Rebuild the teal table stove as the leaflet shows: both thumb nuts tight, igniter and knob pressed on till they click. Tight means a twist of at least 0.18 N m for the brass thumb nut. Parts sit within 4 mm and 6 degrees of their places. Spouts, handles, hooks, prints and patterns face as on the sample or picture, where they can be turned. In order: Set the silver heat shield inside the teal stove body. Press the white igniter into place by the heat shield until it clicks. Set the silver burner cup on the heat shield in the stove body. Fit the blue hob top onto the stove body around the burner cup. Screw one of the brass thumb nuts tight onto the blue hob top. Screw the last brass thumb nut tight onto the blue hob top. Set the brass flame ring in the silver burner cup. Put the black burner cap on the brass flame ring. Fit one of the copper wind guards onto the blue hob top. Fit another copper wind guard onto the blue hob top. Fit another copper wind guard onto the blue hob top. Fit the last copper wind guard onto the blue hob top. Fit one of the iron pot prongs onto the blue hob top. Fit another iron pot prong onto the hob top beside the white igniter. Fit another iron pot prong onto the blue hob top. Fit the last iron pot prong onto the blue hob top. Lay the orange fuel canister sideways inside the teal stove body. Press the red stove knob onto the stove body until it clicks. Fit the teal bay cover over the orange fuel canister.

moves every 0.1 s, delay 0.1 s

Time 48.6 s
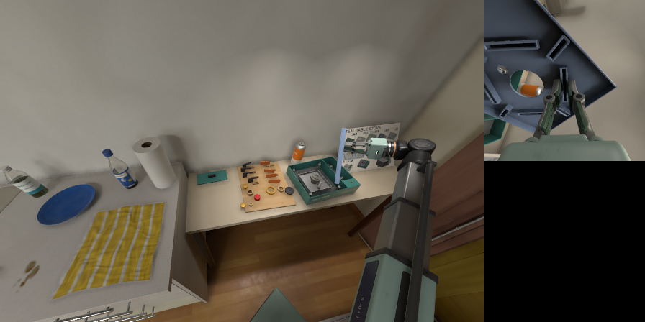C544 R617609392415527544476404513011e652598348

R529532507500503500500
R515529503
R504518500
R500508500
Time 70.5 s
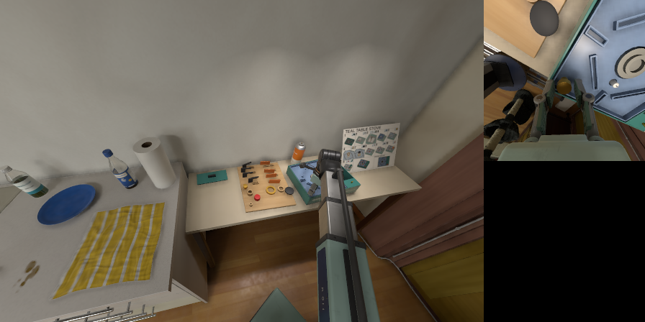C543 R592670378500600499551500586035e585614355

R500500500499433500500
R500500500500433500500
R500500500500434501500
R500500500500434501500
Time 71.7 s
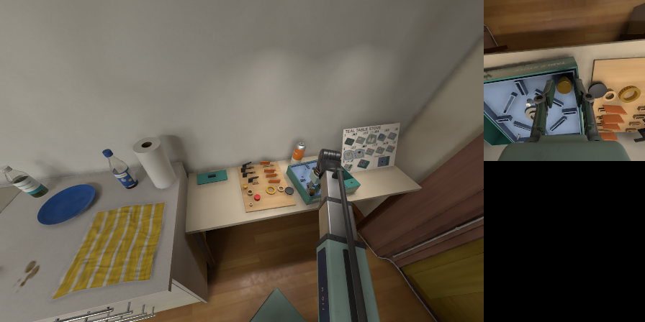C544 R592670378500600499406500465035e585614355

R500500500500434500500
R500500500499434501500
R500500500499438501488
R500500500500458501500
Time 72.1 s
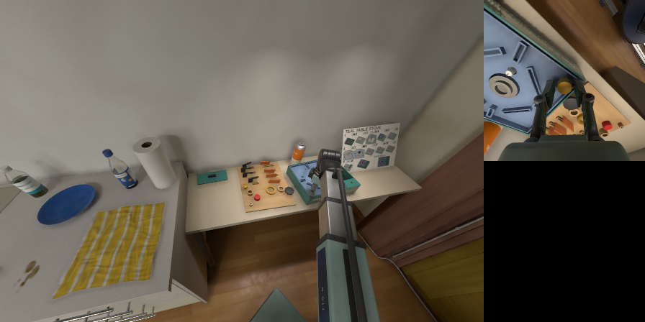C543 R592670378500600499460499408035e585614355

R500500500500485500500
R500500500500519500500
R500500500500545499500
R500500500501560499500
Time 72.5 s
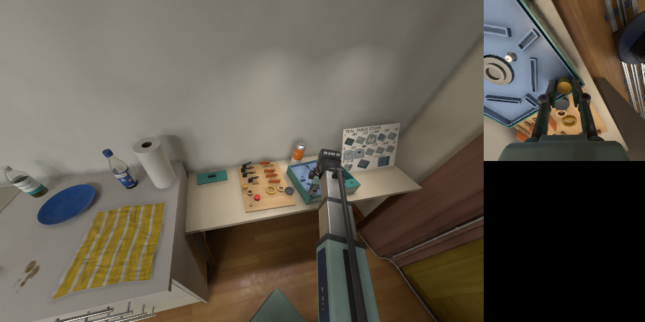C543 R592670378500600499453499412026e585614355

R500500500501565499500
R500500500501566499500
R500500500500567499500
R500500500500567499500
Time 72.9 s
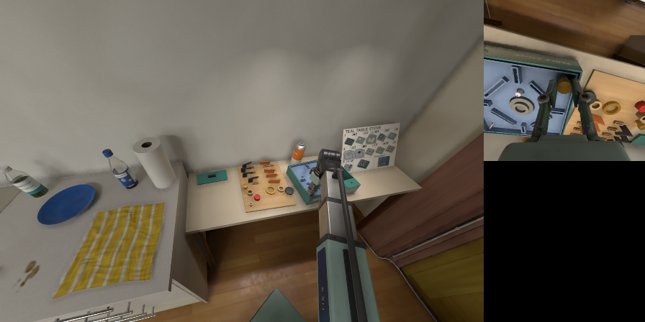C543 R592670378500600499404500473026e585614355

R500500500500566499500
R500500500501566499500
R500500500501566499500
R500500500500566499500
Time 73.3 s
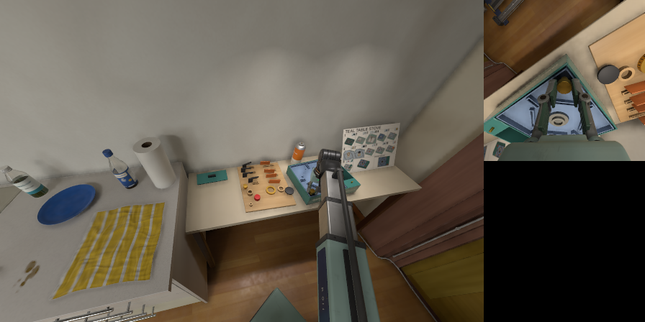C543 R592670378500600499414501552026e585614355

R500500500500566499500
R500500500500566499500
R500500500500564499500
R500500500500551500500
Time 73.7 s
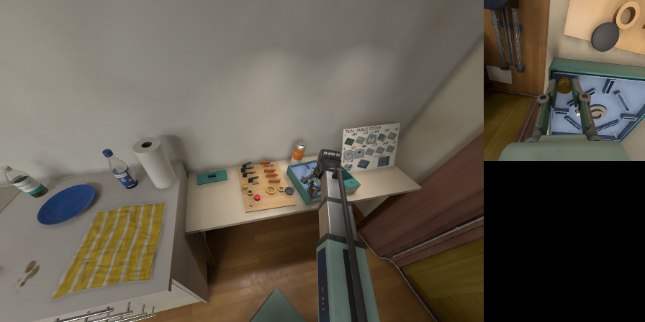C543 R592670378501600499478501598026e585614355

R500500500500537500500
R500500500500526500500
R500500500500523499500
R500500500500522499500
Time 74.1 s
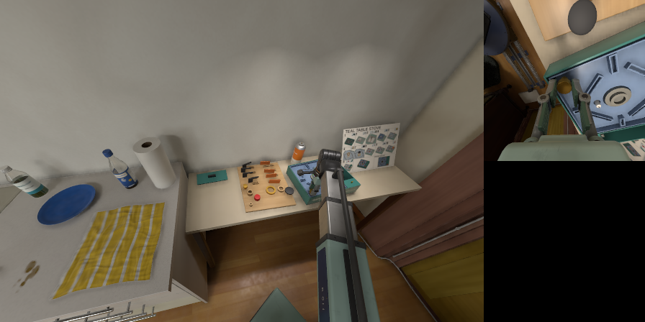C543 R592670378500600499518501598026e585614355

R500500500500524499500
R500500500501537500500
R500500500501551500500
R500500500501562499500
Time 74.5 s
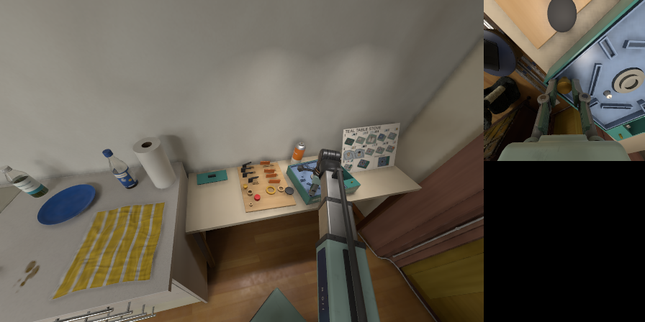C544 R592670378500600499558501581026e585614355

R500500500500565499500
R500500500500566499500
R500500500501563499500
R500500500501544499500
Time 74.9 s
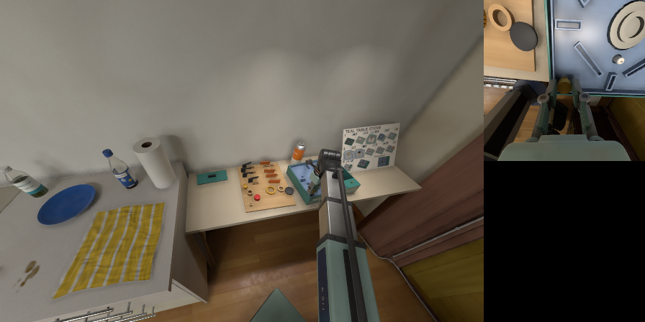C543 R592670378500600499599500515026e585614355

hold
hold
hold
hold
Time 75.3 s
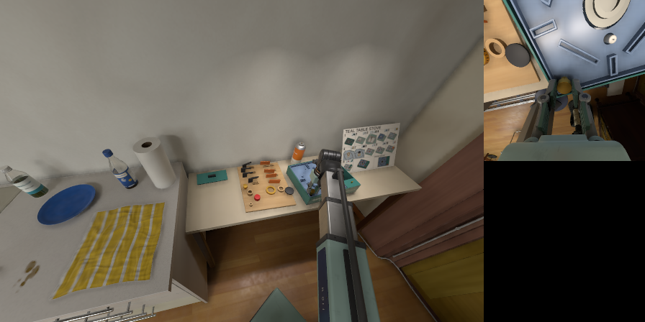C543 R592670378500600499600500496026e585614355

R500500500500498500510
R500500500500493500508
R500501500500474500500
R500501500500454500500
R500500500499440500500
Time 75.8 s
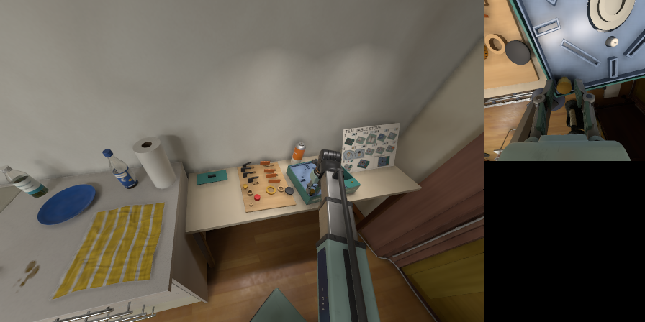C543 R592670378500600499599500515034e585614355

R500500500499435500500
R500500500500434501500
R500500500500434501500
R500500500500434501500
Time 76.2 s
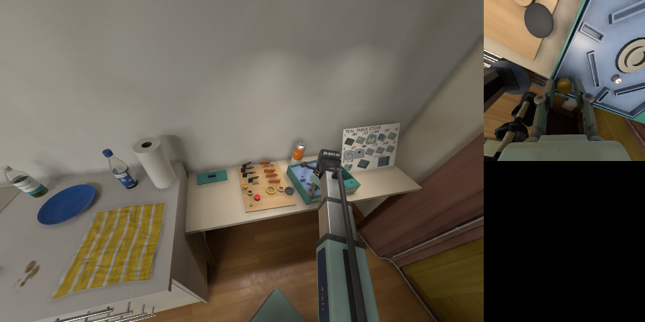C544 R592670378500600499559501581034e585614355

R500500500500434500500
R500500500500433500500
R500500500499433501500
R500500500499434501500
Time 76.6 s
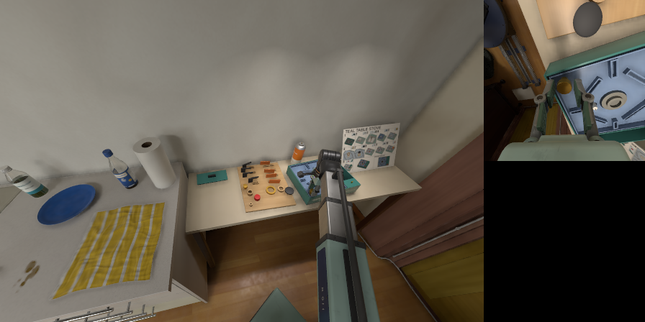C543 R592670378501600499481501598034e585614355

R500500500499435501500
R500500500500435501500
R500500500500434500500
R500500500500434500500
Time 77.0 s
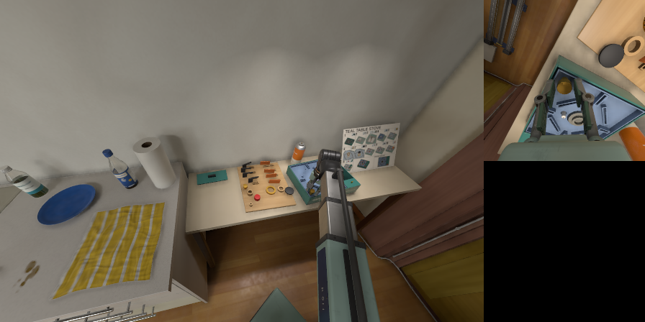C543 R592670378500600499416501554034e585614355

R500500500500434500500
R500500500499434501500
R500500500499433501500
R500500500499433501500
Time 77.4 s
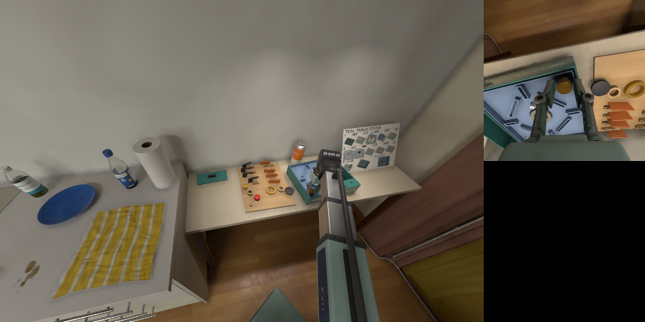C543 R592670378500600499403500476034e585614355

R500500500500433501500
R500500500500434501500
R500500500500438501489
R500500500500458500500
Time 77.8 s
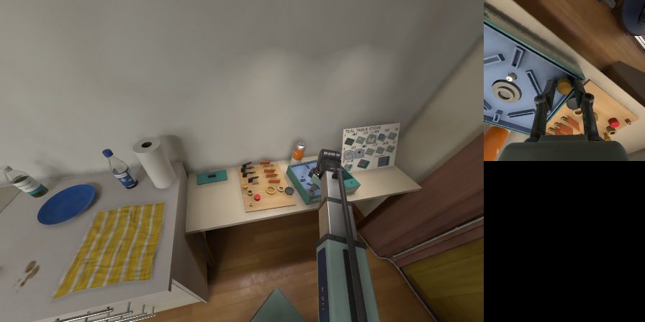C543 R592670378500600499452499412034e585614355

R500500500500485500500
R500500500500519499500
R500500500500545499500
R500500500500560499496
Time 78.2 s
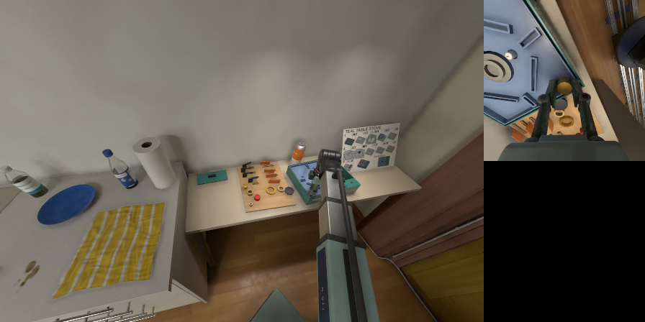C544 R592670378501600499461499408026e585614355

R500500500501565499500
R500500500501566499500
R500500500501567499500
R500500500501567499500
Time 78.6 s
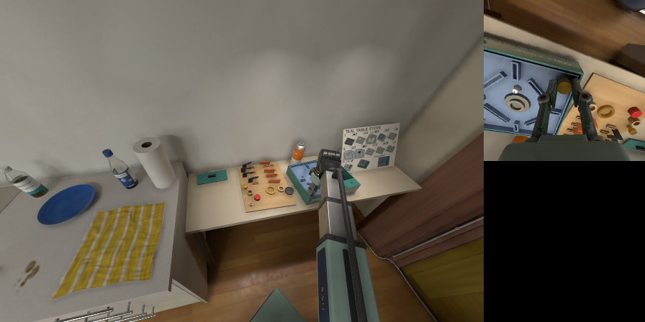C543 R592670378500600499407500463026e585614355

R500500500501567499500
R500500500500566499500
R500500500500566499500
R500500500500566499500
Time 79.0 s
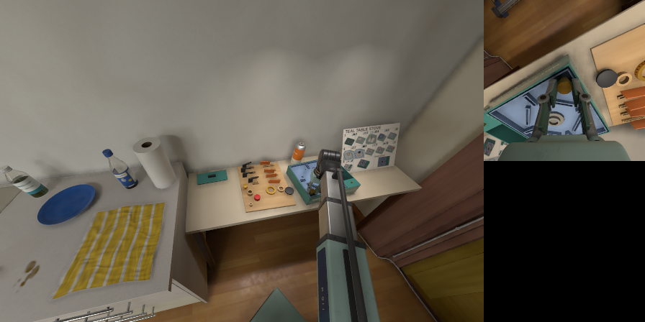C543 R592670378500600499410501543026e585614355

R500500500500566499500
R500500500500566499500
R500500500500566499500
R500500500500566499500
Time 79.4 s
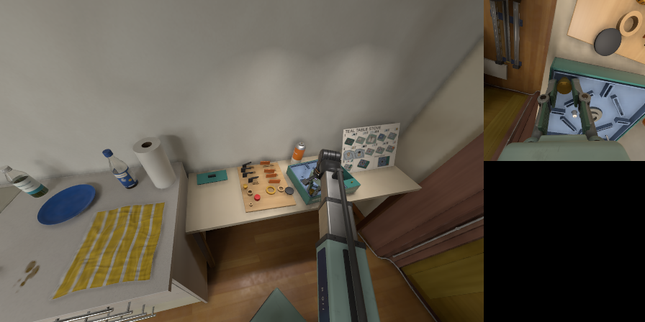C544 R592670378500600499469501595025e585614355

R500500500500566499500
R500500500500566499500
R500500500500566499500
R500500500501566499500
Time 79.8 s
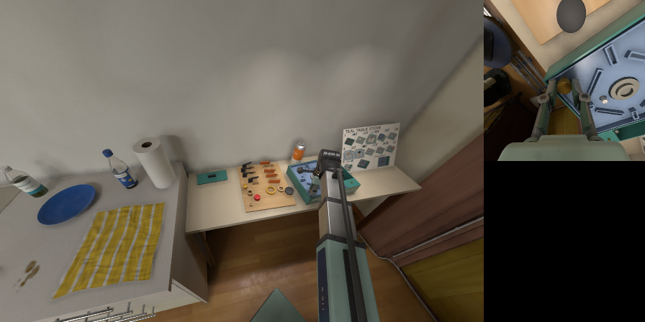C544 R592670378500600499548501588025e585614355

R500500500501567499500
R500499500501567499500
R500500500500563499500
R500500500500544499500
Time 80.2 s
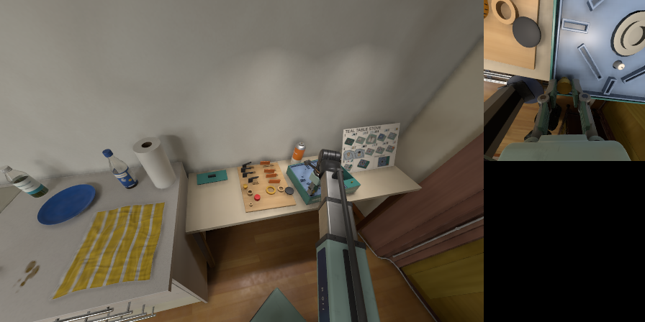C544 R592670378500600499597500524025e585614355

hold
hold
hold
hold
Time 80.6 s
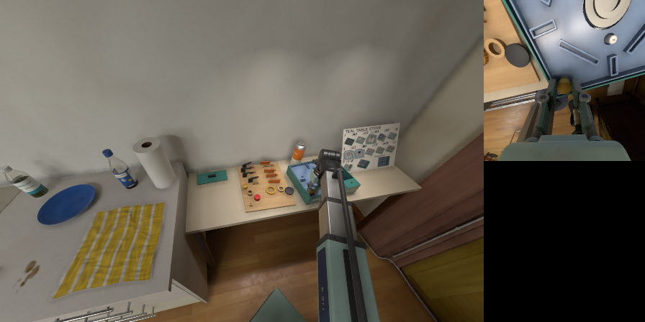C544 R592670378500600499600500496025e585614355

R500499500500498500510
R500499500500493500509
R500499500500474500500
R500500500500454500500
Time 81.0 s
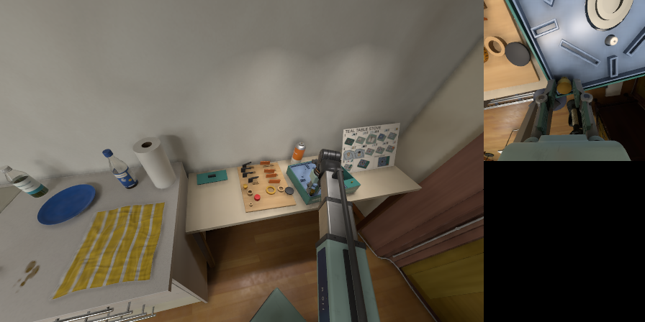C543 R592670378500600499600500507034e585614355

R500501500500440500500
R500501500500435501500
R500500500500434501500
R500500500500434501500
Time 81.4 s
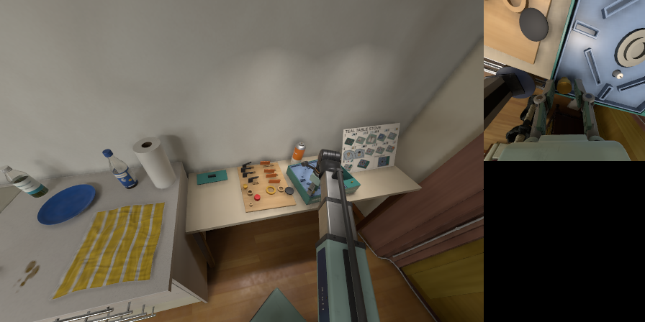C544 R592670378500600499567501574035e585614355

R500500500500433501500
R500500500500433500500
R500500500499434500500
R500500500499434500500
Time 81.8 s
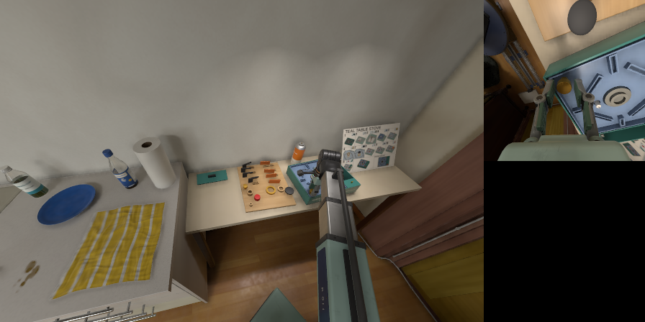C543 R592670378501600499491501600035e585614355

R500500500499434501500
R500500500500434501500
R500500500500434501500
R500500500500434501500
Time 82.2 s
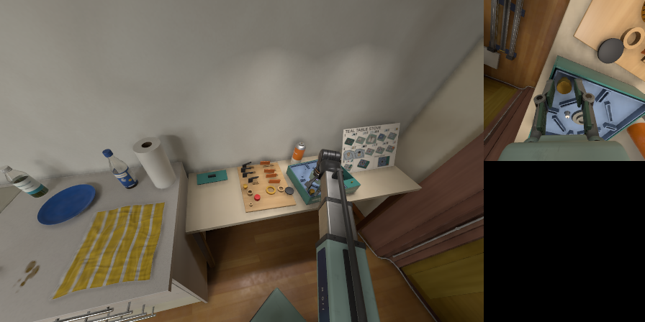C543 R592670378500600499422501562035e585614355

R500500500499434501500
R500500500499434500500
R500500500500434500500
R500500500500434501500
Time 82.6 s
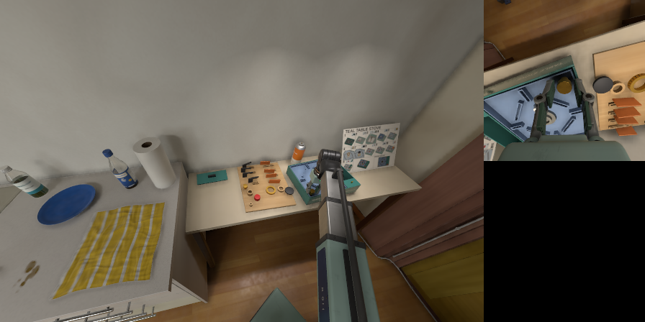C544 R592670378501600499401500485035e585614355

R500500500500434501500
R500500500500433501500
R500500500500433500500
R500500500500438500488
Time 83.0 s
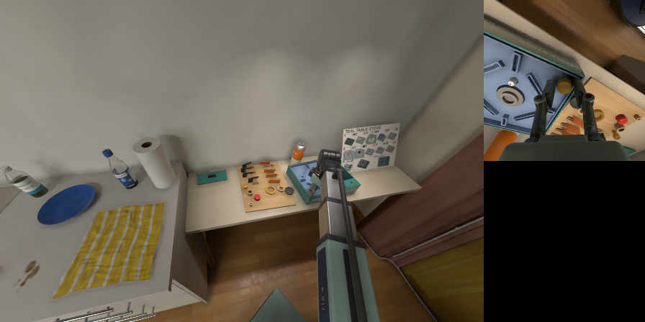C543 R592670378500600499444500417035e585614355

R500500500500459500500
R500500500500485500500
R500500500500519500500
R500500500500545500500
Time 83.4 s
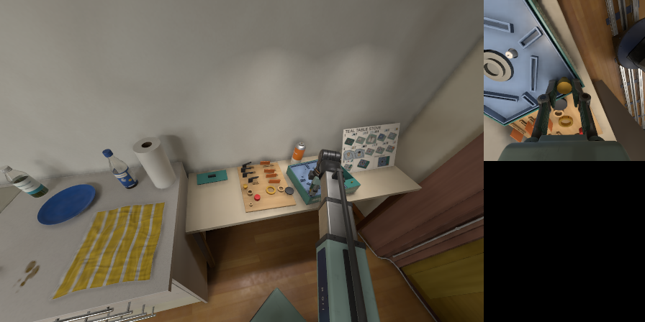C543 R592670378500600499468499405026e585614355

R500500500500560500500
R500500500500565499500
R500500500500566499500
R500500500500566499500
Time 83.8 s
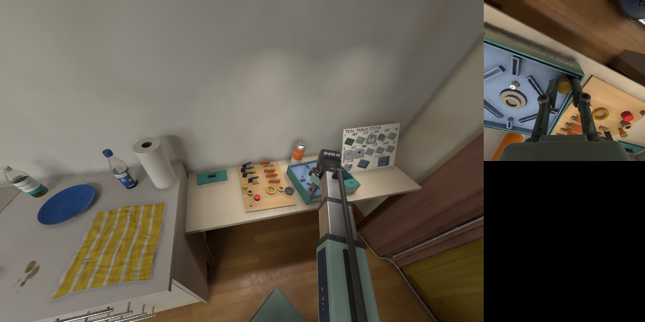C544 R592670378500600499411500454026e585614355

R500500500501566499500
R500500500501567499500
R500500500500567499500
R500500500500566499500
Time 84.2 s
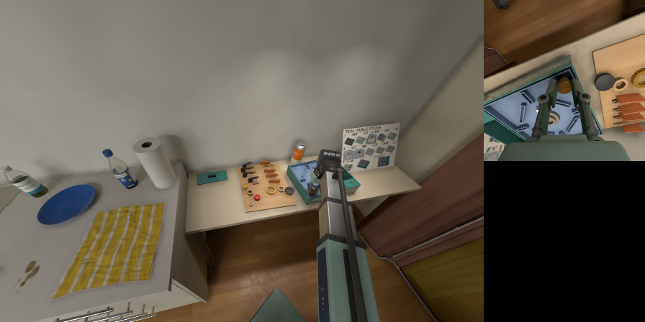C543 R592670378500600499406500534026e585614355

R500500500500566499500
R500500500500565499500
R500500500500566499500
R500499500500564499500
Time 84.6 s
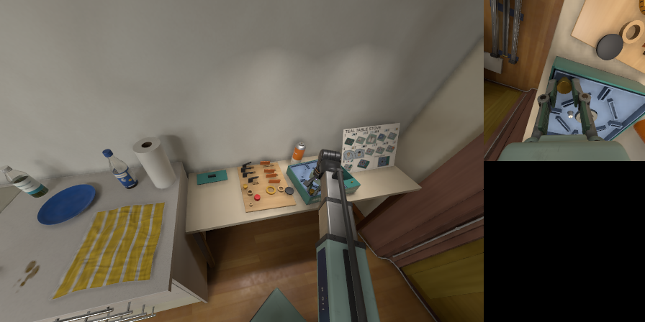C543 R592670378500600499459501591026e585614355

R500499500500551499500
R500499500500537500500
R500500500500494500506
hold
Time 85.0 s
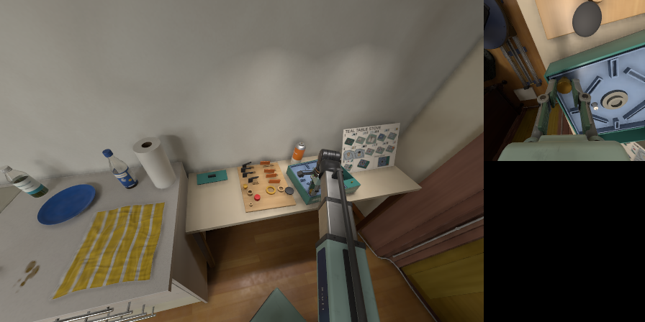C544 R592670378500600499502501600026e585614355

hold
hold
hold
R500500500500500500490
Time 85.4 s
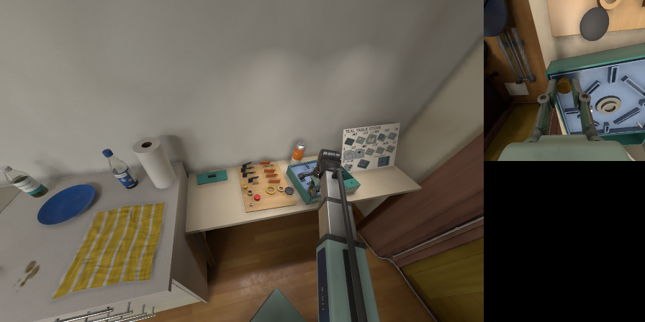C543 R592670378501600499489501599025e585614355

R500500500500501500500
R500500500500505500500
R500500500500509500500
R500500500500511500500
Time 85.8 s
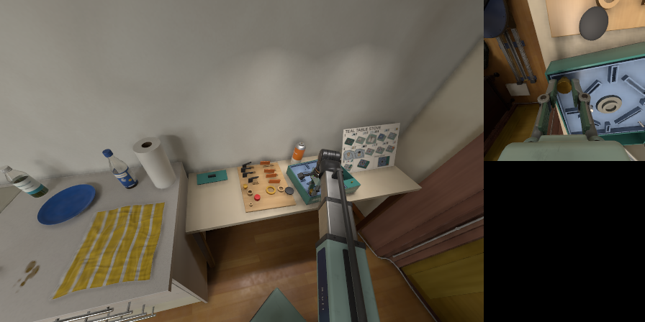C543 R592670378501600499493501600025e585614355

R500500500500512500500
R500500500500512500500
R500500500500511500500
R500500500500508500500
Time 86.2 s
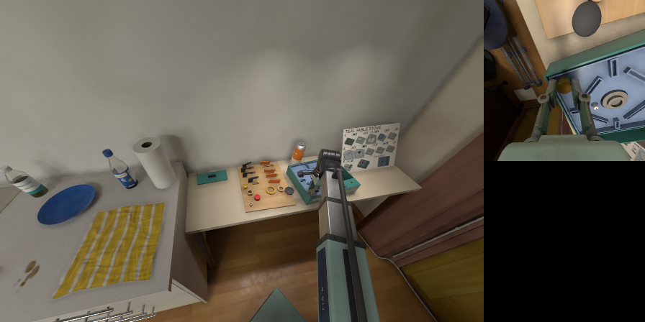C544 R592670378500600499507501600025e585614355

hold
hold
hold
R500500500500504500500
R500500500500507500500
